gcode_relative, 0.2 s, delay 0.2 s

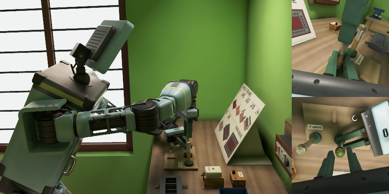R 558 64 121, -1 2 -100, -30 95 2, 29. L 556 69 60, 49 -83 -25, -86 -51 1, 15. Base. Camera 500 -1390 662, -8 97 -25, 100 7 -4

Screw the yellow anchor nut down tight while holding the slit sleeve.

T1 G91 G1 X-0.4 Y0.0 Z0.1 A0.0 B0.0 C0.2 S0.0
T2 G91 G1 X0.0 Y0.0 Z0.0 A0.0 B0.0 C0.0 S0.0
